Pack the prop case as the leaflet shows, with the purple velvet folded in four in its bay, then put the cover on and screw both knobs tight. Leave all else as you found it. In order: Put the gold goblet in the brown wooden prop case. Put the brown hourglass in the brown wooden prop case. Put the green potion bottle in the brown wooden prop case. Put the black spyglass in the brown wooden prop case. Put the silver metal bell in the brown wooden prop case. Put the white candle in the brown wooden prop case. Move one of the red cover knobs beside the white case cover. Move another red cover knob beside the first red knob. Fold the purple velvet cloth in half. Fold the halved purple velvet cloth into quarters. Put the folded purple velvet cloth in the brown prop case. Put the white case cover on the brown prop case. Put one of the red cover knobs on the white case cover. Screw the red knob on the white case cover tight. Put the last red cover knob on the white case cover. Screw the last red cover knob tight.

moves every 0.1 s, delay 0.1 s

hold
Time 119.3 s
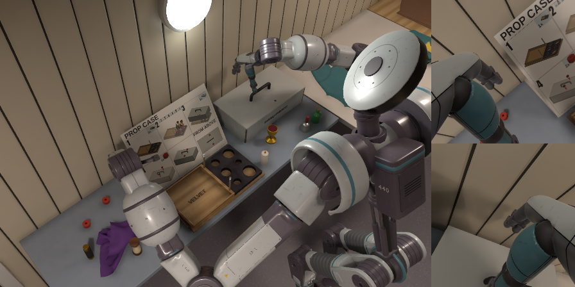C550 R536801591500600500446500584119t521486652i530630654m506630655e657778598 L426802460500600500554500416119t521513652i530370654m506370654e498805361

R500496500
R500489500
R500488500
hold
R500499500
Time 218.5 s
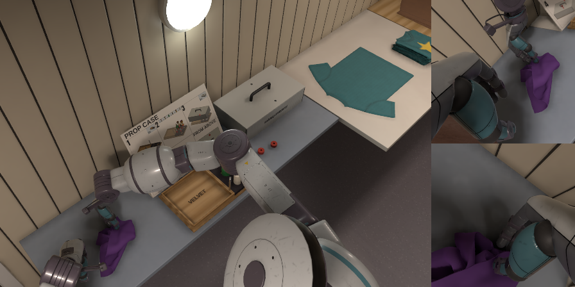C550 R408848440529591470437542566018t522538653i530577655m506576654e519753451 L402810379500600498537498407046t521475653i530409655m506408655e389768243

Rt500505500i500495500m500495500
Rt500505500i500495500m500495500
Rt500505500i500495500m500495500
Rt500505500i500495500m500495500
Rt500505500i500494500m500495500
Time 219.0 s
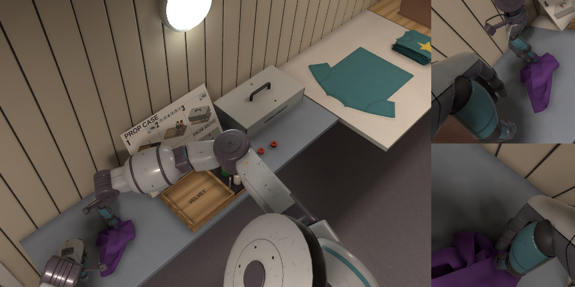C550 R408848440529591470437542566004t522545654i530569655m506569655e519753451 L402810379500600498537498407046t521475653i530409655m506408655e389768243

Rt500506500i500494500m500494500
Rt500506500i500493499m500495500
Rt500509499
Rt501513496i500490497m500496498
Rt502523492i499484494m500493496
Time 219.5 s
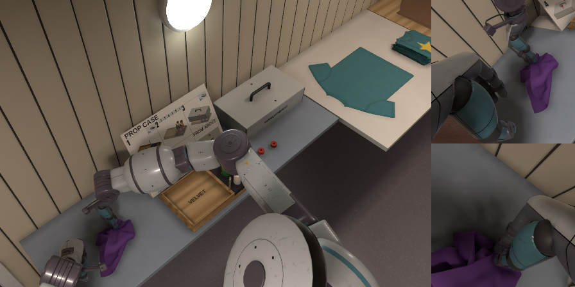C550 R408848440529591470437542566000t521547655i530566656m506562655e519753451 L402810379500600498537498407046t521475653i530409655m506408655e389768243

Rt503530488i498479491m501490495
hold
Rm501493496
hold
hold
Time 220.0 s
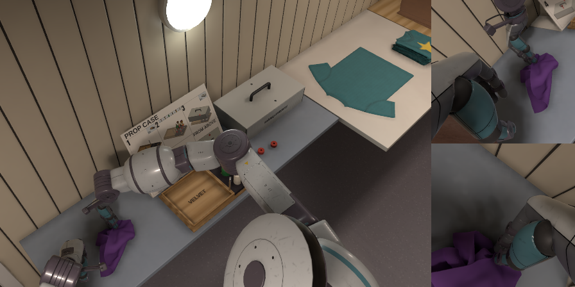C550 R408848440529591470437542566000t522548655i530565656m506559654e519753451 L402810379500600498537498407046t521475653i530409655m506408655e389768243

R503491497
R506483495
R507479494
R507481493
R506480493
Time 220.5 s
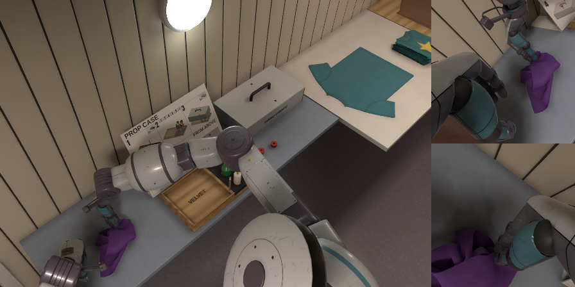C550 R410842438529591470437542566000t522548655i530565656m506559653e522750453 L402810379500600498537498407046t521475653i530409655m506408655e389768243

R506481494e505487503
R503489496e502490501
R501496499
R500500500
hold
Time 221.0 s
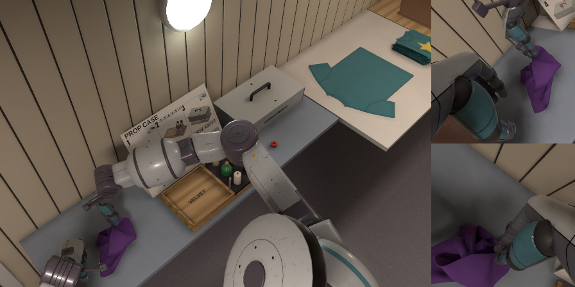C550 R412835436529591470437542566000t522549654i530565655m506558653e524745454 L402810379500600498537498407046t521475653i530409655m506408655e389768243

hold
hold
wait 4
Ri498480492
hold
hold
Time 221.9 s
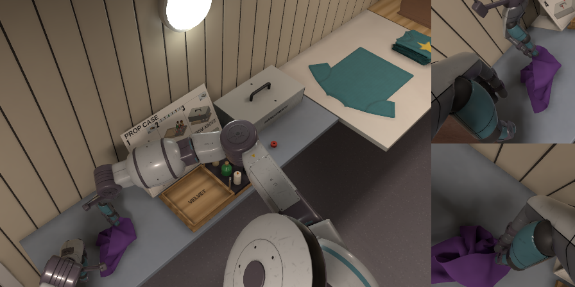C550 R412835436529591470437542565000t521549654i529564655m506558653e524745454 L402810379500600498537498407046t521475653i530409655m506408655e389768243

hold
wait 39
R504498503 L502513513500503500500
R509497506 L504526526501505500500
R510497508 L506532533501506500500
R510497508 L505531533501506501500
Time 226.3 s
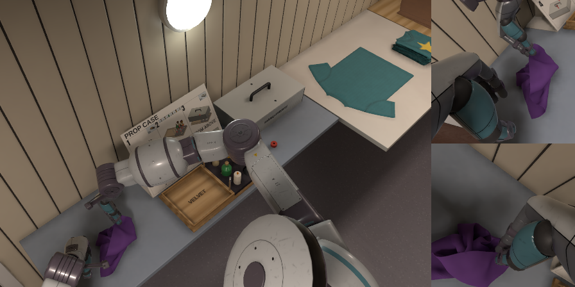C550 R415834437529591470437542566000t521549654i527564655m506558653e526745455 L403817386501600499533499406046t521475653i530409655m506409655e388772248

R510495507 L505531531501506501500
R510495507 L505531527501506500500e501516524
R510495507 L503531519e502513515
R509496506 L501529510e503513507
R506498504 L501519502501500501500e502508500
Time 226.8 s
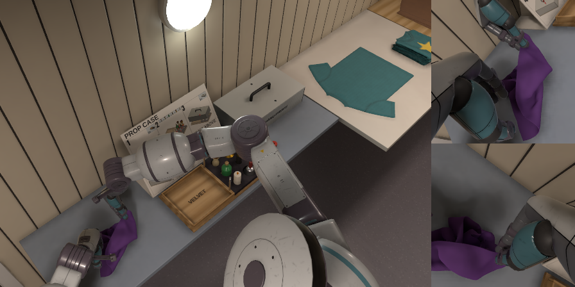C550 R420832441529591470437542566000t521549654i527564655m506558653e532743457 L405833400500600499524499403046t521475653i530409655m506408655e388781261

L500507500
hold
hold
hold
hold
hold
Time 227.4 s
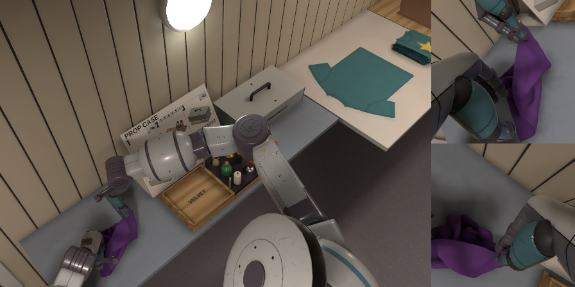C550 R421832442529591470437542566000t521549654i527564655m506558653e533743458 L405837401500600500524500403046t521475653i530409655m506408655e389783262

L501499501
hold
hold
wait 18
R504495499
R508490498
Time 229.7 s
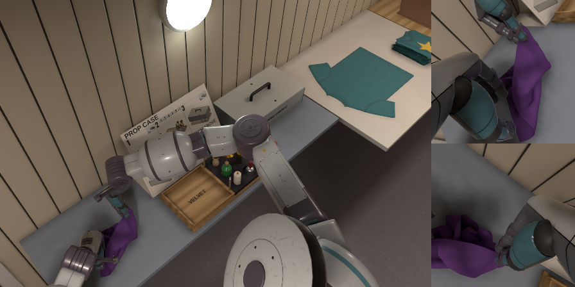C550 R421832442529591470437542565000t521549654i527564655m506558653e533743458 L406837401499600500524500403046t521475653i530409655m506408655e389783262

R510487498
R511488497
R510488498e510491503
R509489498e508490502
R505493499
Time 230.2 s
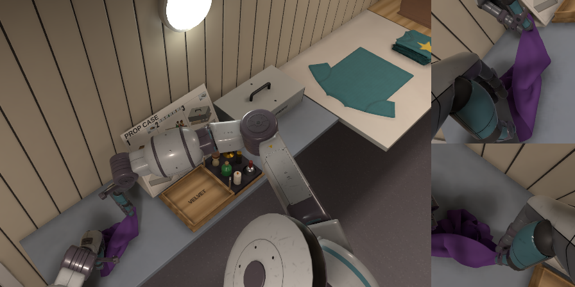C550 R426825441528591470437541566000t521549654i527564655m506558653e539740460 L406837401500600500524500403046t521475653i530409655m506408655e389783262

hold
hold
R500500500
hold
hold
hold
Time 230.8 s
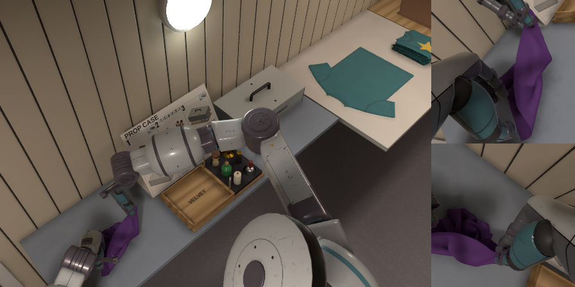C550 R427824440529591470437542566000t521549654i527564655m506558653e540738460 L406837401500600500524500403046t521475653i530409655m506408655e389783262

hold
hold
hold
L502516503500501500500
L504530506
L504534505
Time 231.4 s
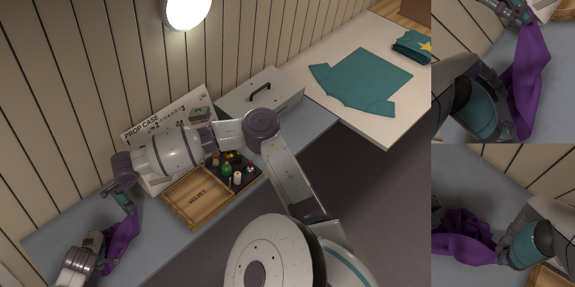C550 R427824440529591470437542566000t521549654i527564655m506558653e540738460 L406841402499600500523500403046t521475653i530409655m506408655e389784262

L501528502
L501522500
L500516499
L500509499
hold
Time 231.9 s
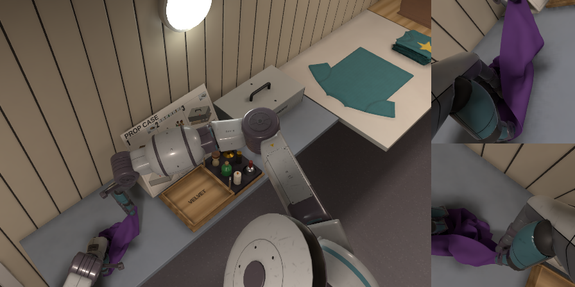C550 R427824440529591470437542566000t521549654i527564655m506558653e540738460 L407852403500600500523500403046t521475653i530409655m506409654e391791264

Lt501501500
hold
Lt501498500i500501500m500502500
L499506499500501499500t501496500i500505500m500505500
hold
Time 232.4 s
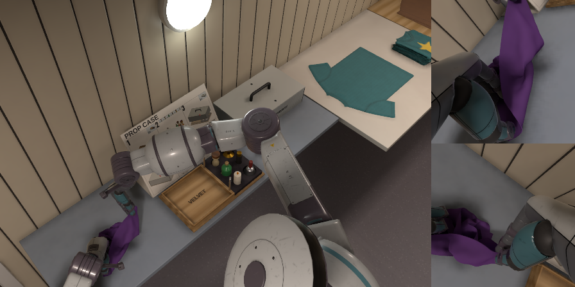C550 R427824440529591470437542566000t521549654i527564655m506558653e540738460 L407852403500600500523500403045t521475653i530409654m506410654e391791264

Lt501496500i500505500m500505500
L500506500t500496500i500505500m500505500
Li500505500m500505500
Lt500496500i500505500m500505500
Lt501495500i500505500m500505500
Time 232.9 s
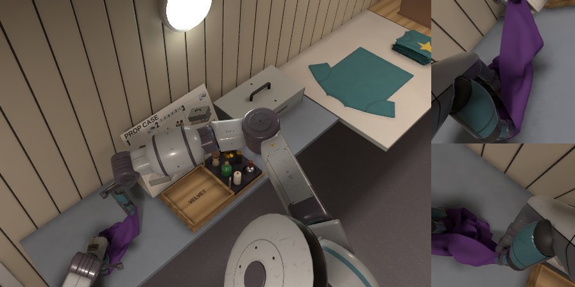C550 R427824440529591470437542566000t521549654i527564655m506558653e540738460 L407852403500600500522500403034t521472653i530417655m506418654e391790264

Li500505500m500505500
Lt501495500i500505500m500505500
Lt501494500i500505500m500505500
Li500505500m500505500
Lt500494500i500505500m500505500
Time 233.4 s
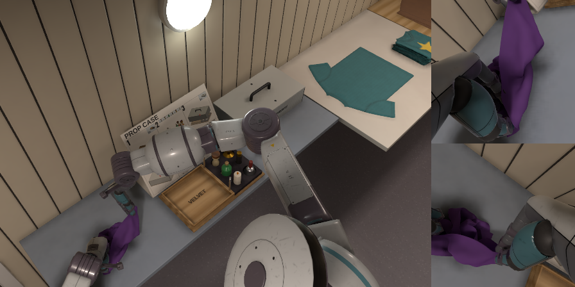C550 R427824440529591470437542566000t521549654i527564655m506558653e540738460 L407852403500600500522500403023t521468653i530424655m506425654e391790264

Lt500494500i500505500m500505500
Lt500493500i500505500m500505500
Lt501493500i500505500m500505500
Lt501492500i500505500m500505500
Lt501492499i500506500m500505500
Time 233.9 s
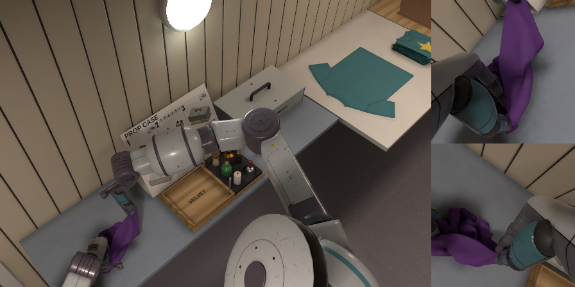C550 R427824440529591470437542566000t521549654i527564655m506558653e540738460 L407852403500600500522500403010t521463654i530431655m506433655e391790264

Lt501491499i500506500m500505500
Lt501491499i500506499m500504500
Lm500503500
Lt501492498i500506498m500502499
Lt502483495i499512496m500505497
R499501501 L499507499500499500500t503475491i498517493m501508496
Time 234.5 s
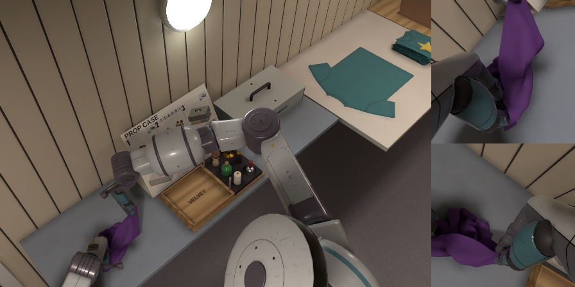C550 R427824440529591470437542566000t521549654i527564655m506558653e540738460 L407852403500600500522500403000t521457654i530437655m506438655e391790264

Lt503473490i498518492
Lm501508496
hold
hold
L499494499e498494499
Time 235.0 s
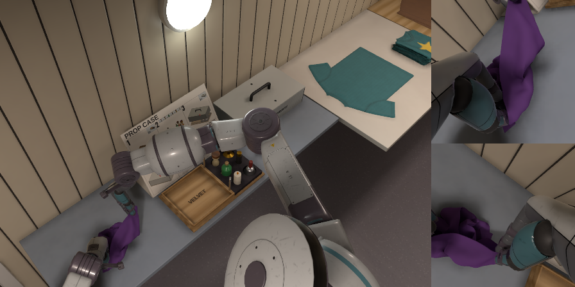C550 R428824440529591470437542566000t521549654i527564655m506558653e540738460 L407852403500600500523500403000t518456654i526437655m506440654e391791264

L499482499e496489499
L499473500e495487500
L500472500
L501482500
hold
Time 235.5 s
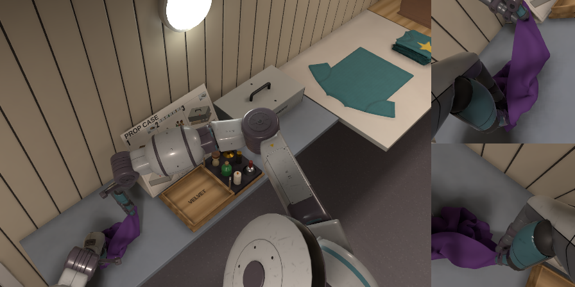C550 R427824440529591470437542565000t521549654i527564655m506558653e540738460 L407841402500600500523500403000t518456653i526437655m506440654e389786264

hold
hold
L500500500
hold
hold
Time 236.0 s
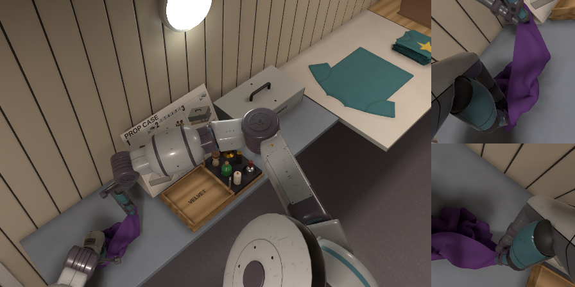C550 R427824440529591470437542566000t521549654i527564655m506558653e540738460 L407841402500600500523500403000t518456653i526437655m506440654e389785264

hold
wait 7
R499498501 L498497501
R494490509504500504500 L488481507500498500500
R489480517509500508500 L476464514500495500500
R487475520511500510500 L470455518499494500500
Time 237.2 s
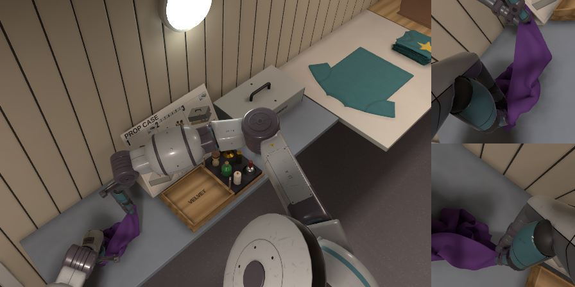C550 R426822442527592472436539566000t521549654i527564655m506558653e540738460 L405838403500600500524500403000t518456653i526437655m506440654e389784265

R487475520511500511500e508485501 L470455518499493500500e494480520
R487477520511500511500e508486500 L470454517500493500500e495479521
R487475520511500511500e507488500 L471454517500494500500e496480521
R487475520510500509500e505490500 L470456518499494500500e496481523
R486472521508500508500e502490499 L469457519499493500500e497481525
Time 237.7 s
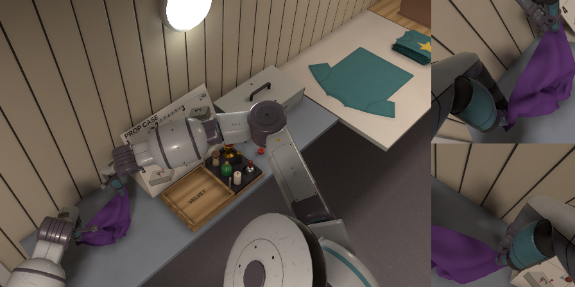C550 R418809454508599491431512572000t521548654i527564655m506558653e544730461 L389814413501600499536499407000t518456653i526437655m506440654e386774275

R484468522505500505500e497489497 L468458521500493501500e498481526
R482463523e492487495 L467459522500493501500e500481528
R482461522e488487493 L467461522500493501500e501480530
R481460522e487486493 L466460523500492501500e502478530
R482462521e485488492 L467460523500492501500e503477532
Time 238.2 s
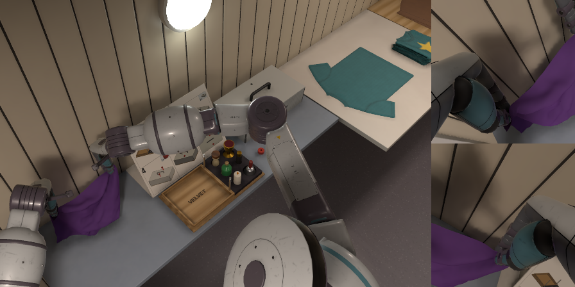C550 R409791466501600498431502572000t521548654i527564655m506558653e542724458 L371791424502600498547498412000t518456653i526438654m506440654e385764290

R484462520e486489492 L469463522501493501500e504478530
R490476513e490494495 L481477513
Re498496498 L493492504
L499500500500499501500
hold
